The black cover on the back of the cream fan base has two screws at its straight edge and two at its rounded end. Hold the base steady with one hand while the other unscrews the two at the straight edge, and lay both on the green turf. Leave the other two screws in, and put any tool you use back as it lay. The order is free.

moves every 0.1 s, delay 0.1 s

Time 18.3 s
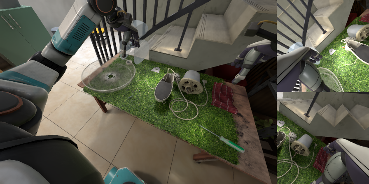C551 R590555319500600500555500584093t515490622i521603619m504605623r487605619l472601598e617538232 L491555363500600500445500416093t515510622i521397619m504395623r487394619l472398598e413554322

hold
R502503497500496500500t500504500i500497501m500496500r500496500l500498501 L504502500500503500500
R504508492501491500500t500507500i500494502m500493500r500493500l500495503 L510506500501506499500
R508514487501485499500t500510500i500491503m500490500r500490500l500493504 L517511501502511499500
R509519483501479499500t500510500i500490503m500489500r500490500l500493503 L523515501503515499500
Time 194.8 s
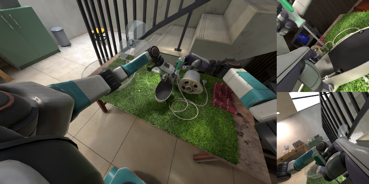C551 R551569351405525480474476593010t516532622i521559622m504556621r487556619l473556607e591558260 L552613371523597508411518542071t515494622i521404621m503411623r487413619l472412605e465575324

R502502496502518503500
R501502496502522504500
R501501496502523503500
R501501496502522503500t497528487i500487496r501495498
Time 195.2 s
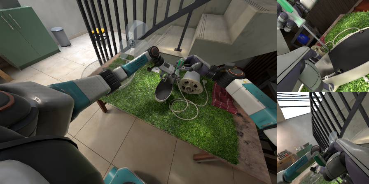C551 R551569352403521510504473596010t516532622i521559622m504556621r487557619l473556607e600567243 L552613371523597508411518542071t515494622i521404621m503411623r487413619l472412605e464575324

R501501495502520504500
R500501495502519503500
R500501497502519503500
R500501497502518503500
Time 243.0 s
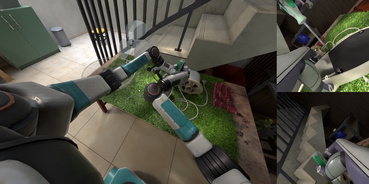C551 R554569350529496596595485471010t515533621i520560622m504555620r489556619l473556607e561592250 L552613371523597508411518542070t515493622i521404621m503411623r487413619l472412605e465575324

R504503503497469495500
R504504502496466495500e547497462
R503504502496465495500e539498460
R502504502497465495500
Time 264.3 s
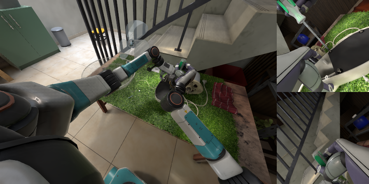C551 R554568350503498600598481497008t515534621i521560622m504554621r488556618l473556607e570596239 L552613371523597508411518542070t515493622i521404621m504411623r487413619l472412605e465575324

R497501499502526504500e457501526
R497502499502521503500e470494525
R498502500501516502500e484490521
R499501500500509501500
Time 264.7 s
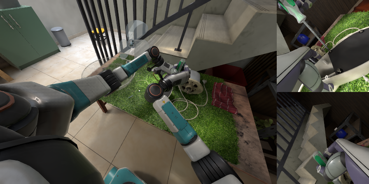C551 R554568350532496595594486468008t515534621i521560622m505554620r488556618l473556607e558595247 L552613371524597508411518542070t515493622i521404621m504411623r487413619l472412605e465575324

R500501500
hold
hold
R501503501e504498501
R501505501499499500500e508497501
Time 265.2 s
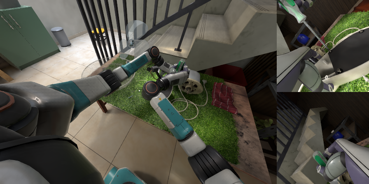C551 R554568350537496593592487463008t515534621i521560622m505554620r488556618l473556607e556593250 L552613371524597508411518542070t515493622i521404621m504411623r487413619l472412605e465575324

R502505501498492499500e519500493
R503504501498483497500e531503482
R505504501497475496500e544501473
R504503501496469495500e553495469
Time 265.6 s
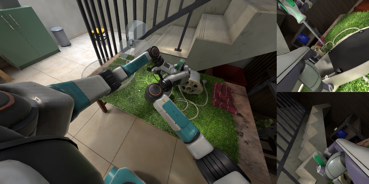C551 R554568350521496598596484479008t515534621i521559622m505554620r488556618l473556607e568593245 L552613371523597508411518542070t515493622i521404621m504411623r487413619l472412605e465575324

R504504501496466495500e552493464
R503504502496465494500e542495461
R502504502497465494500t500528486r500499500e539490465
R502504501497465494500 Lr501502500
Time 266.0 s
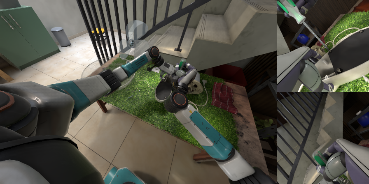C551 R553568351479500598595477521008t516534621i521559622m505554620r488556618l473556607e583591234 L552613371523597508411518542070t515493622i521404621m503411623r487413619l472412605e465575324

R503503501496466495500
R502503502496467495500
R502503502497469495500
R502503501497471495500
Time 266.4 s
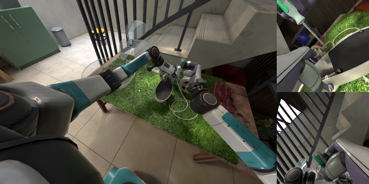C551 R552568352436507576572473563008t516534621i521559622m505554620r488556619l473556607e599581227 L552613371523597508411518542070t515493622i521404621m503411623r488413619l472412605e465575324

R502504501497473496500
R501504501498475496500e499494511
R500504501498477496500e496496516
R500504501497477496500
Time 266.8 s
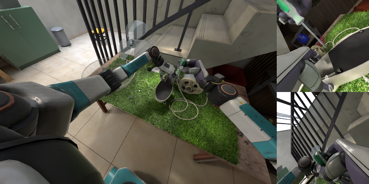C551 R552568352410514542537472588008t516534621i521559622m505554620r488556619l473556607e602574232 L552613371523597508411518542070t515493622i521404621m503411623r488413619l472412605e465575324

R500505501497476496500 Lt502486499i500505501
R499505501498475495500
R499505501498473495500
R499506501498472495500
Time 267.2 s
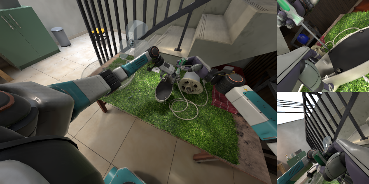C551 R551568352403519514508473596008t516534621i521559622m505554620r488556619l473556607e600569241 L552613371523597509411518542070t515493622i521404621m503411623r488413619l472412605e465575324

R499505501498475496500
R499505500498479496500
R500502498499487497500
R500500497500496499500
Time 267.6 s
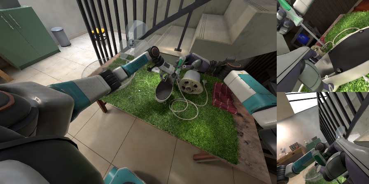C551 R551568352405524479473476593008t517534621i521559622m505554620r488555619l473556607e590558260 L552613371523597509411518542070t515493622i521404621m503411623r488413619l472412605e465575324

R502501496500505501500t498528486r500498499
R502501496501512502500
R502501496502518502500
R502501496502522503500
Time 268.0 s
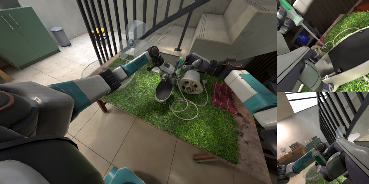C551 R551568351404524485479476595008t516534621i521559622m505554620r488555618l473556607e593561256 L552613371523597508411518542070t515493622i521404621m503411623r488413619l472412605e464575324

R502501495502523504500
R501501495502522504500
R501501495502520503500
R501501496502519503500
